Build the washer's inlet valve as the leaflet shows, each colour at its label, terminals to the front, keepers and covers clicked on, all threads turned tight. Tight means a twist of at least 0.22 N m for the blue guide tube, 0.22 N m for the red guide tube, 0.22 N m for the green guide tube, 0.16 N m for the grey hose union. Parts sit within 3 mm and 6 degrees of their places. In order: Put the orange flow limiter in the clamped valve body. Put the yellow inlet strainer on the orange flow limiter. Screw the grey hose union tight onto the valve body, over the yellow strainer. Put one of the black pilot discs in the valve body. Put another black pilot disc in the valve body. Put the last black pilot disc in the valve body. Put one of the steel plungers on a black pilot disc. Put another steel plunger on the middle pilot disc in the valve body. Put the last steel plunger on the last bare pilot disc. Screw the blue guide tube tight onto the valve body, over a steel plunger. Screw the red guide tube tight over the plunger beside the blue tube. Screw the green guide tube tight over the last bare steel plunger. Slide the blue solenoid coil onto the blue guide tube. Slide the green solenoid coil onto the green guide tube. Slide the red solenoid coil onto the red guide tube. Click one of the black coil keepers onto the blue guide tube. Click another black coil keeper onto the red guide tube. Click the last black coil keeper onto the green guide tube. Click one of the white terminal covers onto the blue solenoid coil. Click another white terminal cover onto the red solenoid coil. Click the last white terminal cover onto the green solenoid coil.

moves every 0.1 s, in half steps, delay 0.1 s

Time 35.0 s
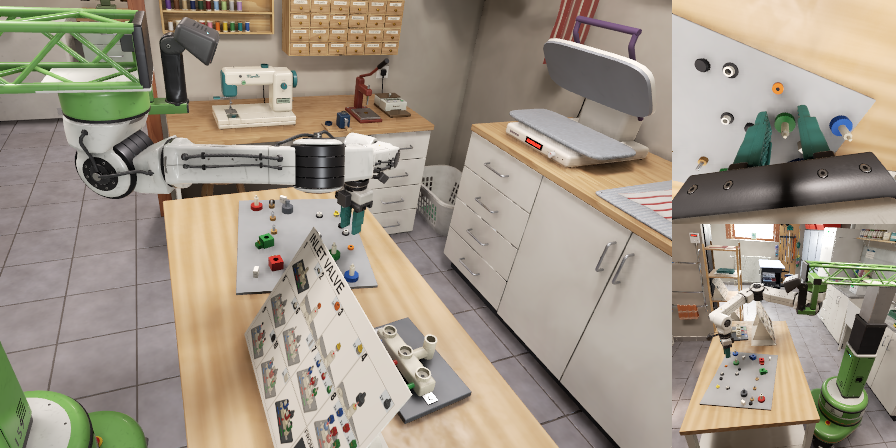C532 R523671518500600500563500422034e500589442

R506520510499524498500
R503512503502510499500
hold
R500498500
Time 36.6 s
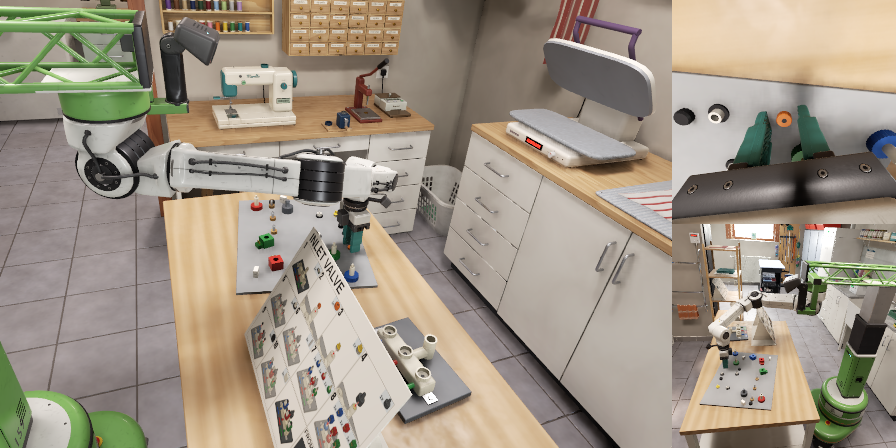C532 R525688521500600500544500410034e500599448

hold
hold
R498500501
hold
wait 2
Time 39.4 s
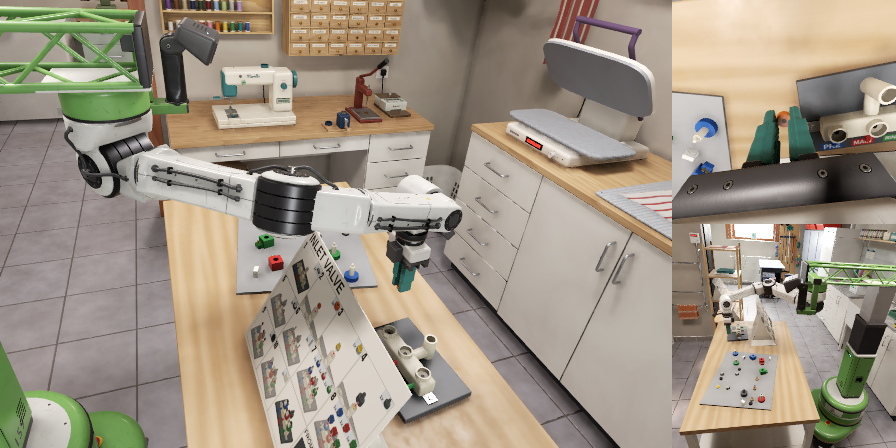C532 R552668453500600500544500410016e490589403

R539498401
R537502408
R533506416
R523510441
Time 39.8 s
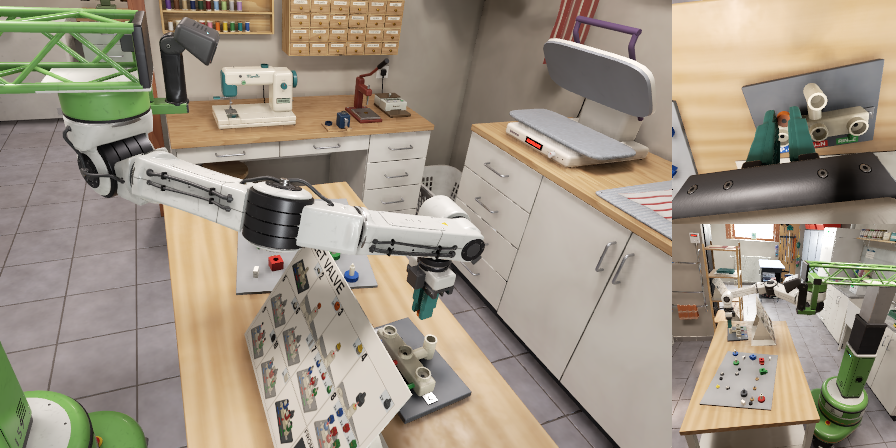C532 R561668432500600500544500410016e487591398

R514514467
R507510486
hold
hold
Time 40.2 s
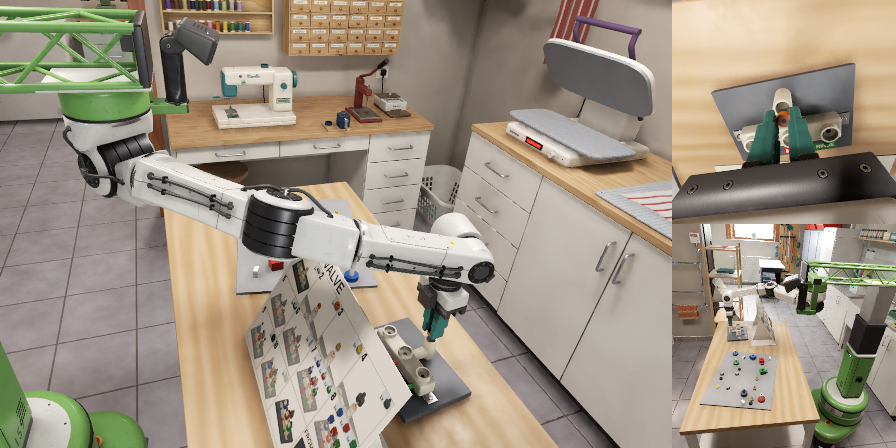C532 R564670423500600500544500410016e487594398

hold
R501510504
R502522506
R502526506
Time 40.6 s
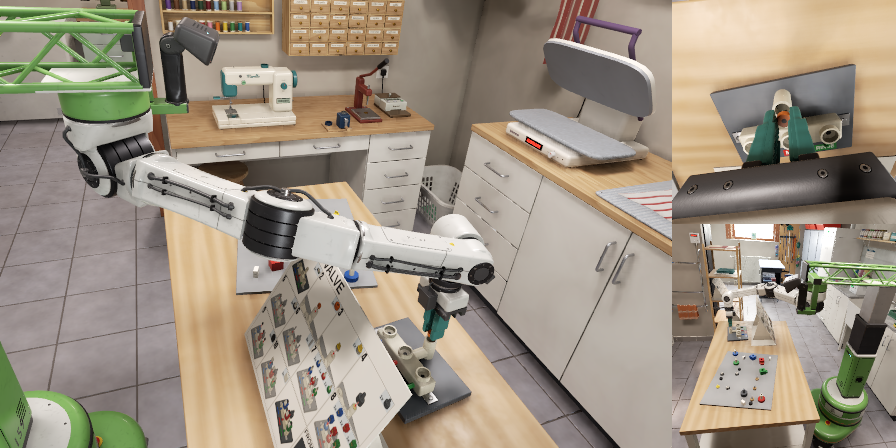C532 R564672423500600500544500410016e487595399

R500520503
R498510501
hold
hold
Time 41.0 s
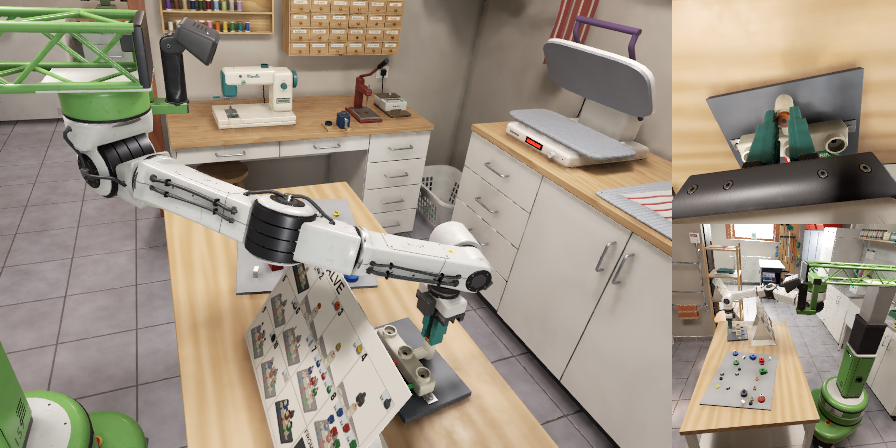C532 R565675424500600500544500410016e488597400

hold
hold
hold
R500498500
hold
hold
R500498500500500500512
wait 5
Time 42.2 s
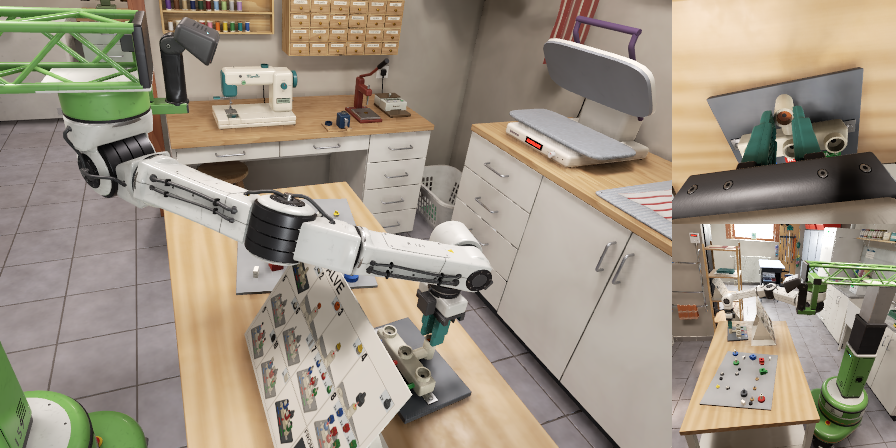C532 R565675424500600500544500410023e488597400

hold
hold
R497488505
R492474518500502500494
R481470548500510500500
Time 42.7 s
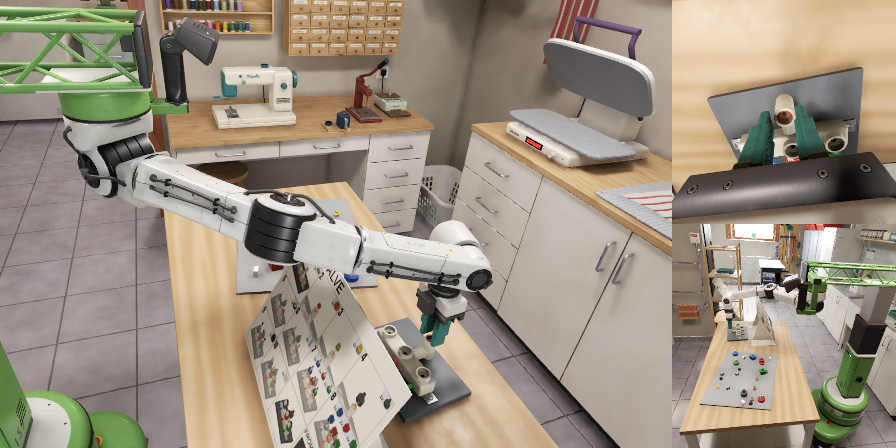C532 R565674424500600500544500410028e488597400

R472476577500514500500
R467486597500518500500
R463494604500520500500
R462498606500518500500
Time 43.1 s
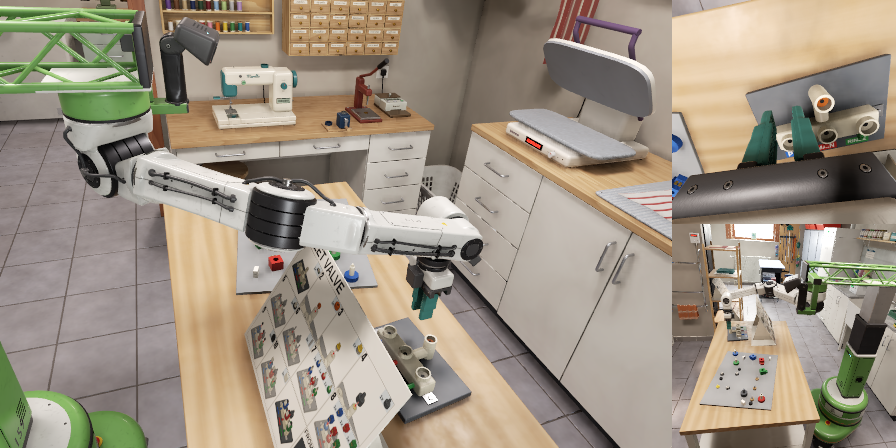C532 R559669439500600500535500406022e488591401

R461498605501518502500
R461500605501520502500
R461500605500520500500
R462500606500518500500
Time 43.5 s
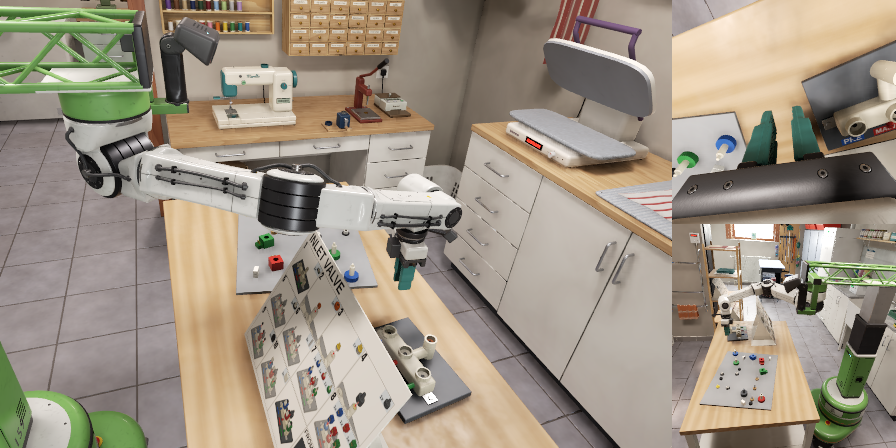C532 R552669459500600500523500403022e492589408

R462502606500518500500
R461502605500520500500
R463502604500520500500
R462502606503520500500
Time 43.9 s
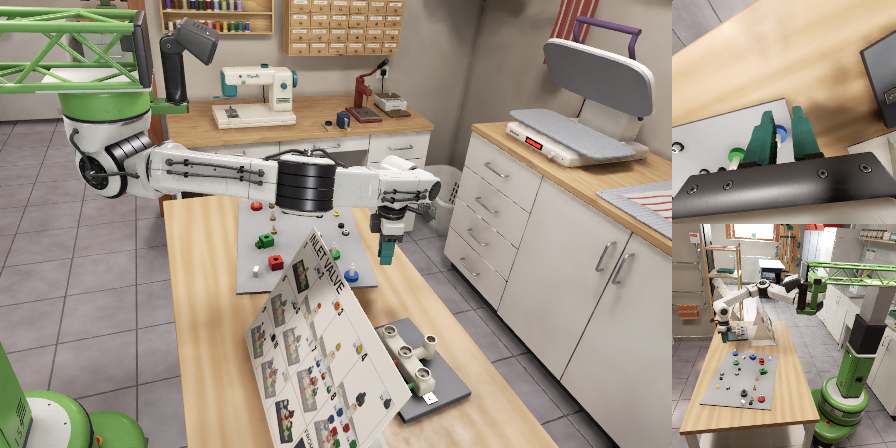C532 R544670482500600499509499400022e497587421

R462504606503520500500
R461506605500518500500
R461506605500518500500
R463506604500518500500
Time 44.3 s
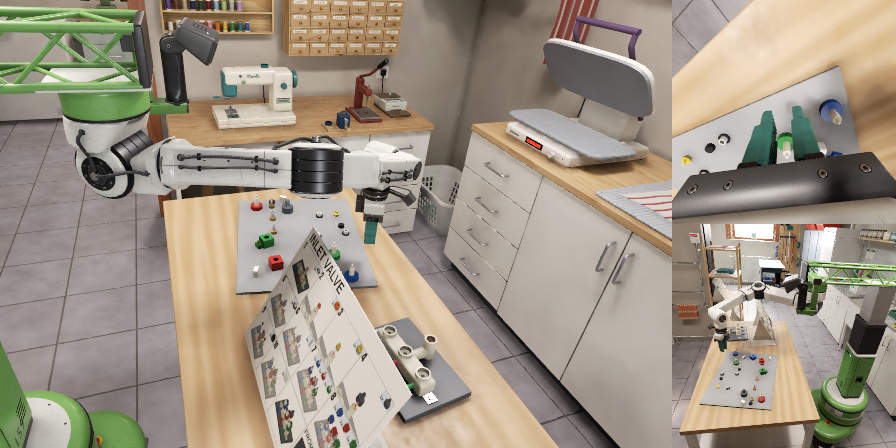C532 R534671508500600500492500400022e500588437

R463506604500520500500
R463506604500520500500
R463506604500518500500
R461508605502518499500
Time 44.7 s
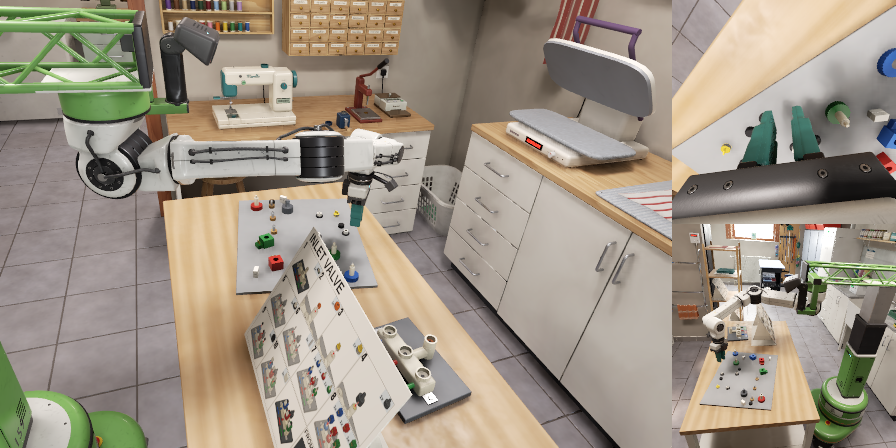C532 R527672528500600500479500402022e500590457

R461510605502520499500
R464508599500518500500
R466508593500516500500
R475506569502512499500
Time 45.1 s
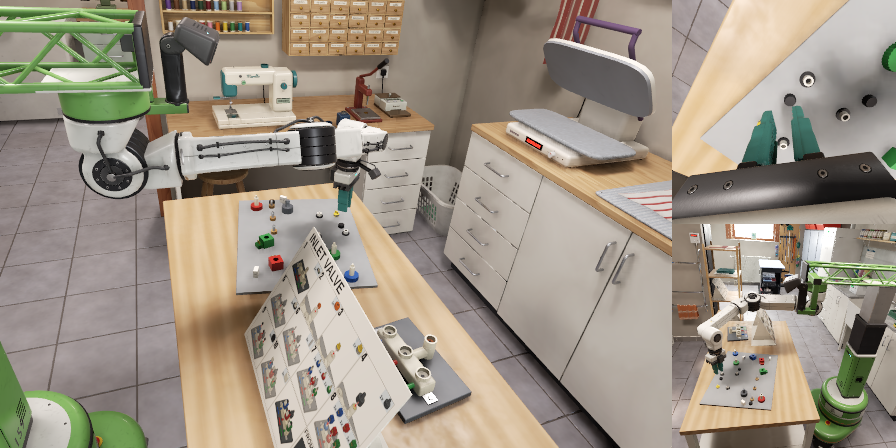C532 R518674554500600500464499407022e495594477

R485502544502508499500
R494500521
hold
hold
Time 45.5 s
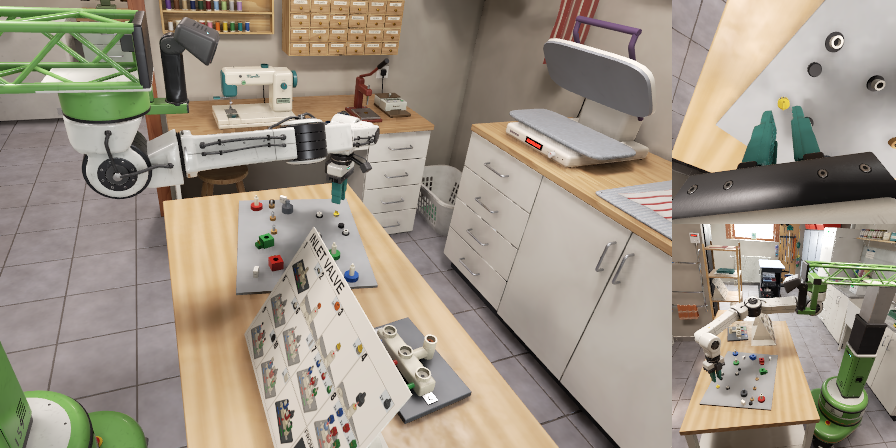C532 R514675564500600500458500409022e491597488

hold
R500500500500504500500
R500500500500510500500
R497502500500518500500
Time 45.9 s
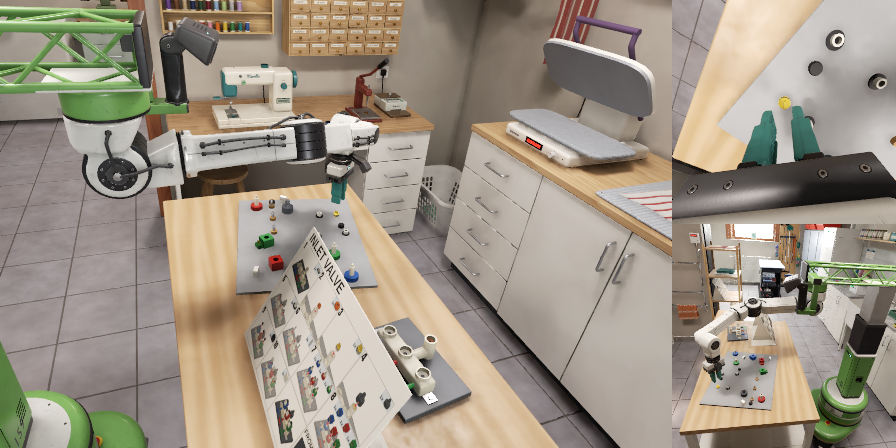C532 R514675565500600500456500410022e491597488

R497506500500524500500
R500512500500528500500
R500520500500526500500
R500532500500516500500
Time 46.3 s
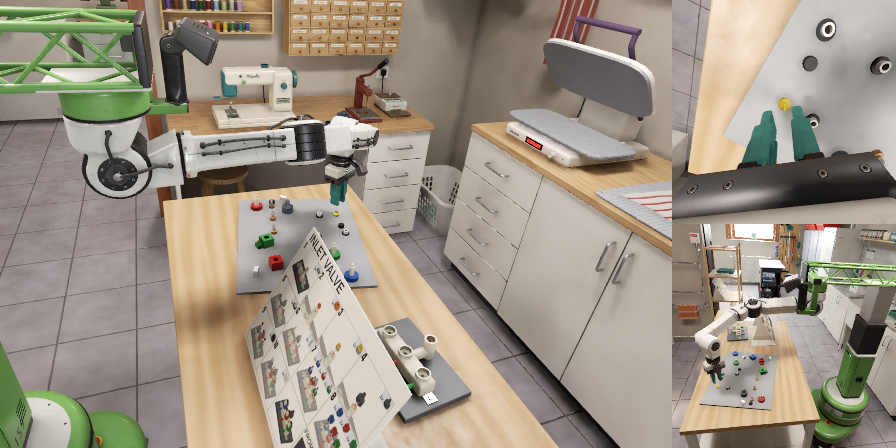C532 R514677565500600500440500420022e490597488

R500542500
R500538500
R499526498
R499514498
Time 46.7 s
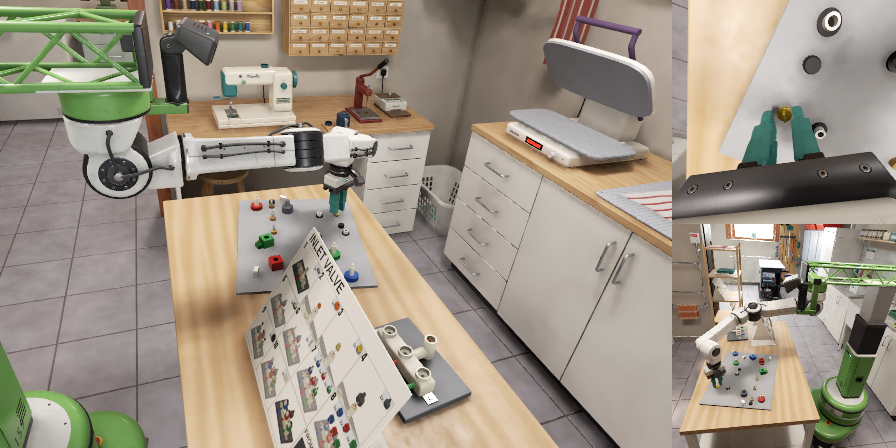C532 R514685565500600500437500423022e490602490

hold
hold
R500498500500500500478
hold
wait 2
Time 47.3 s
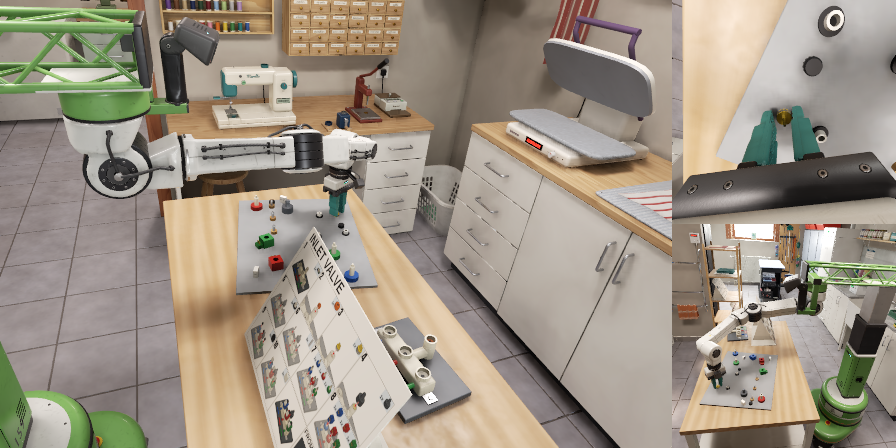C532 R514687565500600500437500423022e489603490

hold
hold
hold
hold
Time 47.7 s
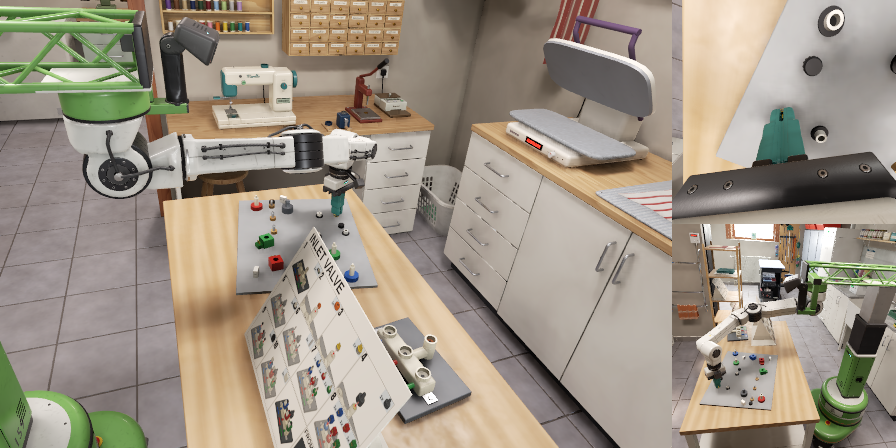C532 R514687565500600500437500423002e489603490

hold
hold
R500484500
R500464500
R503436492
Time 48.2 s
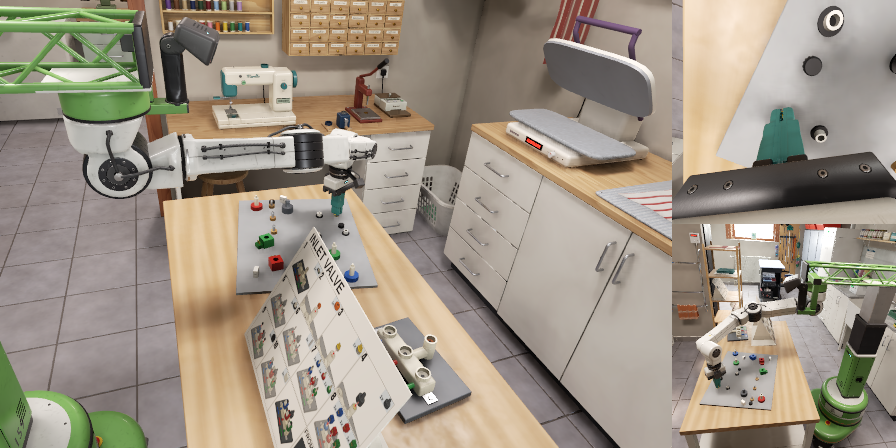C532 R514686565500600500437500423002e490603489

R506418479500502500500
R518426447500504500500
R529452417500506500500
R537476399500508500500e529462409
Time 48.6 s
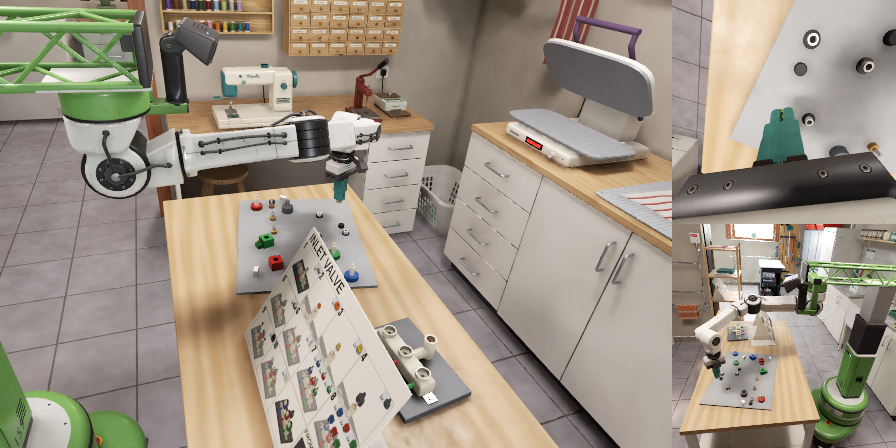C532 R516671559500600500436500423002e493592482

R536490395498510501500
R538498394498510501500
R538500394498508501500
R538498394500508500500
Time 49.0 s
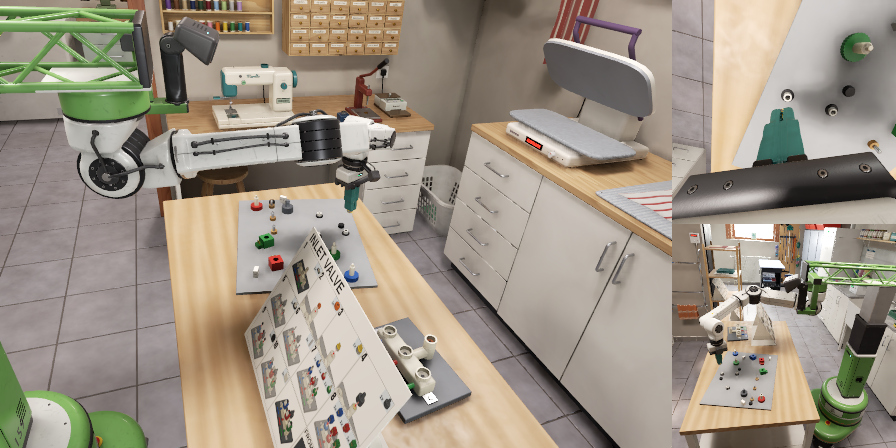C532 R523667540500600500431500427002e499586462

R538498394500510500500
R538500394500510500500
R536498395498508501500
R538498394498508501500
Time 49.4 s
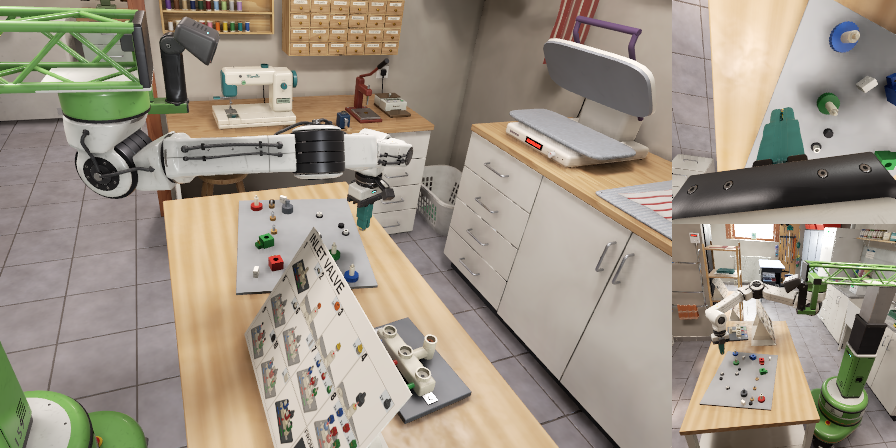C532 R532667514500600500426500433002e500583442

R539498395500510500500
R539498395500510500500
R536498395500508500500
R536498395500508500500
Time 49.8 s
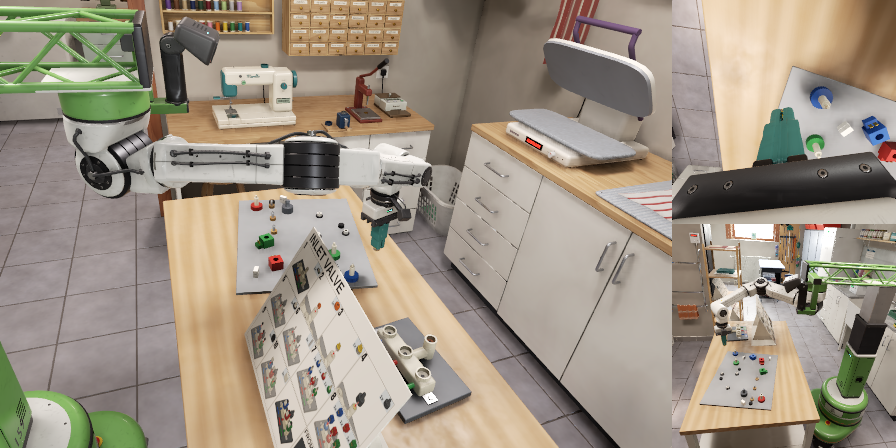C532 R541667491500600500421500438002e497583425

R538498394500510500500
R537500396500510500500
R537500396500508500500
R536498395499508498500
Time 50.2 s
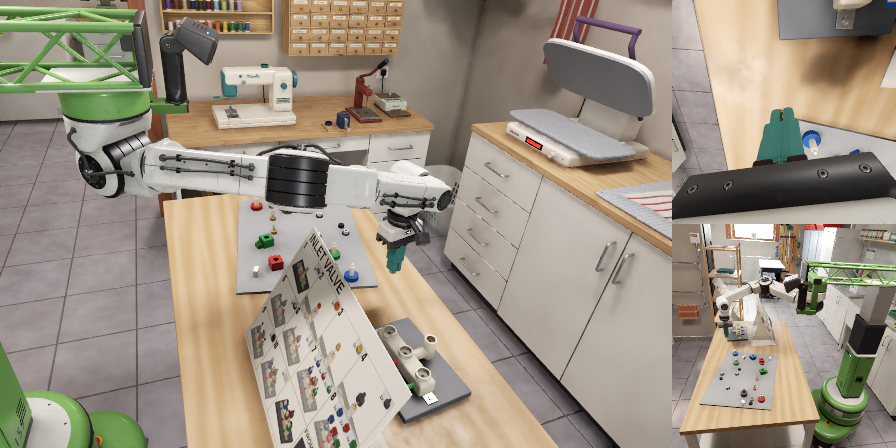C532 R549667468500600500417500444002e493583412

R538498394499510498500
R539498395500510500500
R537498396500508500500
R534502399500508500500
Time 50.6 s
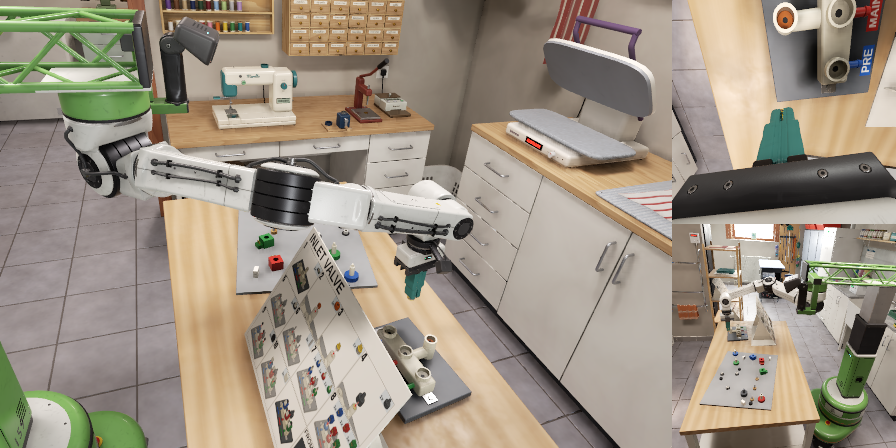C532 R557667445500600500414500449002e489585403

R534506407499508498500
R525512434499506498500
R513516463
R504510483498502501500
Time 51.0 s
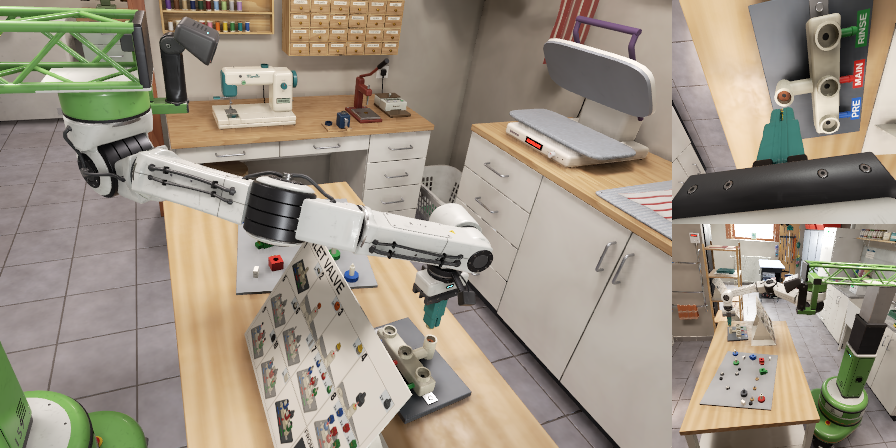C532 R564668426500600500411500454002e488590400

hold
hold
hold
R500508500
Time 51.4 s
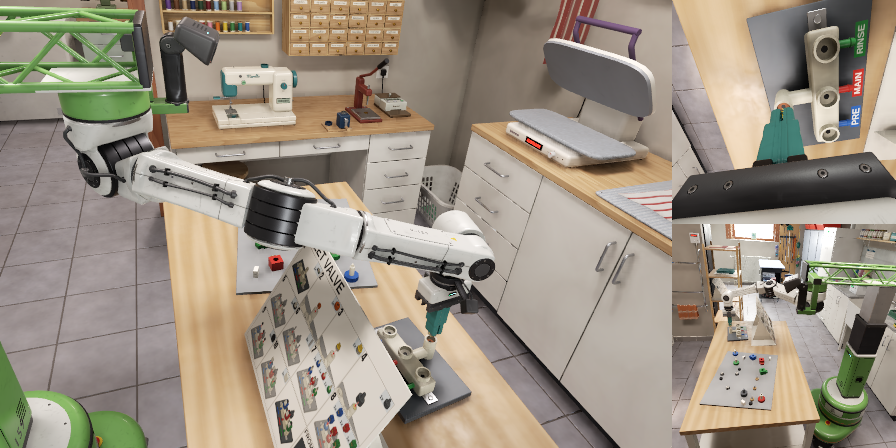C532 R565669424500600500411500455002e488591400

R500516500
R498518501
R498516501
R500516500
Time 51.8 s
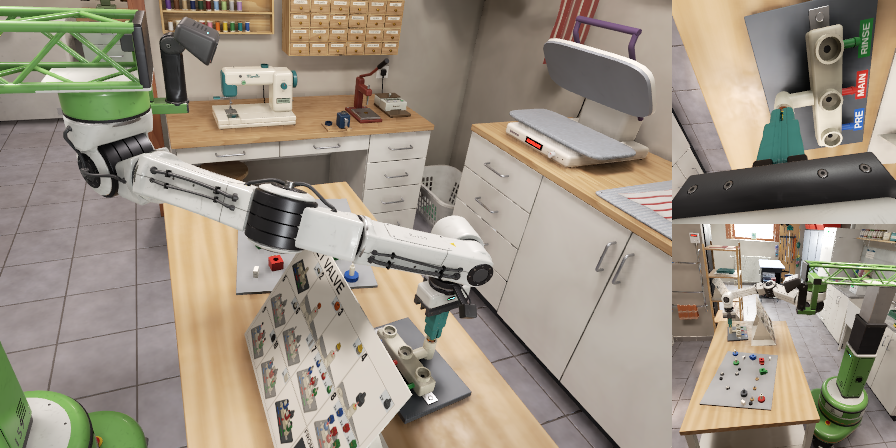C532 R564673424500600500411499455002e488593400

R500514500502500499500
hold
R500502500
hold
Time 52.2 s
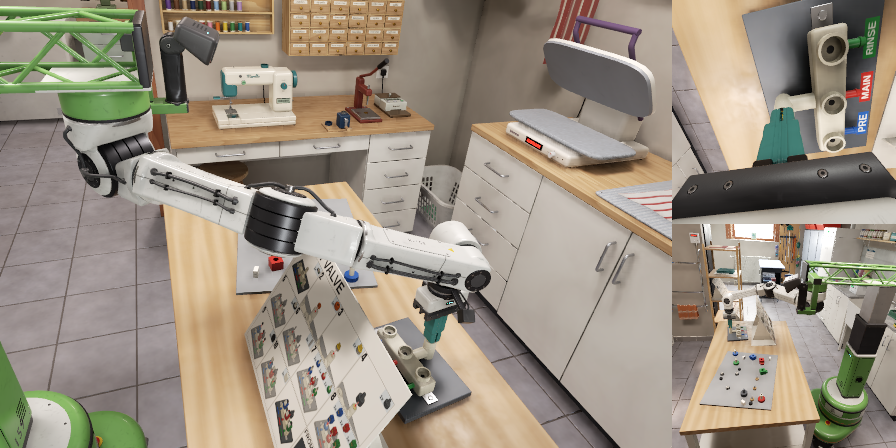C532 R564675424500600500411500455002e488594400

hold
hold
R498498501500500500514
hold
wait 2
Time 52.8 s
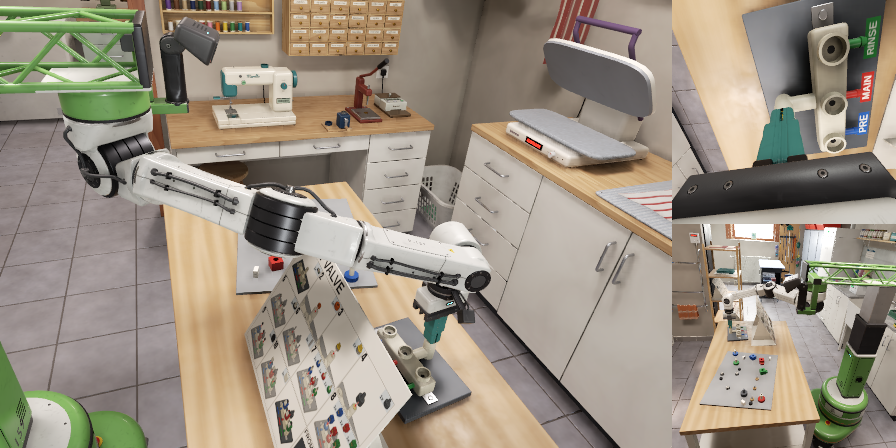C532 R565675424500600500411500455002e488594400

hold
hold
hold
hold
R498486501
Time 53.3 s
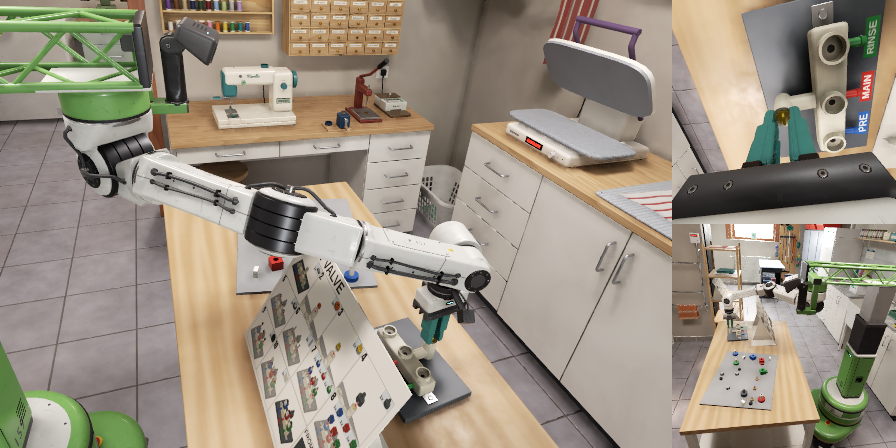C532 R564675424500600500411500455016e488594400

R494472508500496500536
R479464534500486500500
R463466558500474500500
R452478576500468500500
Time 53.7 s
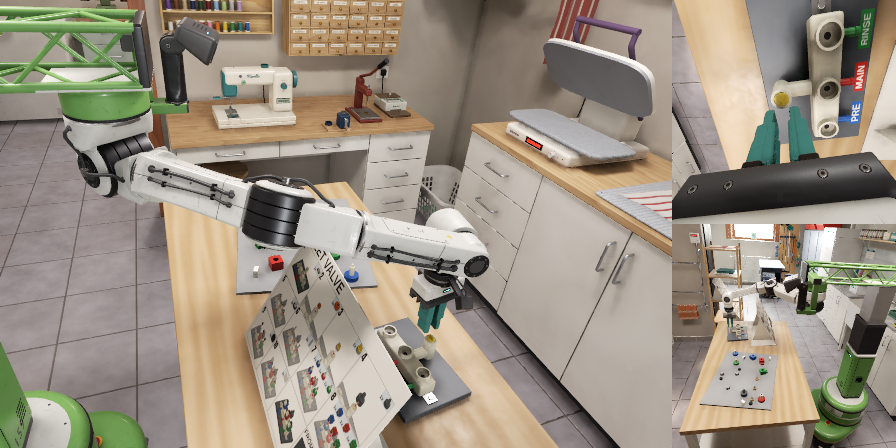C532 R561670429500600500414500448019e487590399

R446490584500464500500
R444498588500462500500
R444500588500464500500
R444502588498464501500
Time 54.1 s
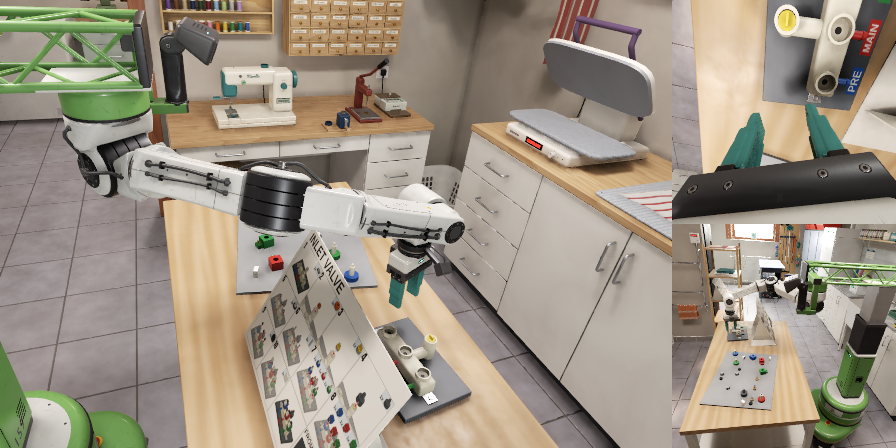C532 R550668447501600500431501427052e487584399

R444500588500462503500
R444500588501462502500
R444500585500464500500
R444500588500464500500
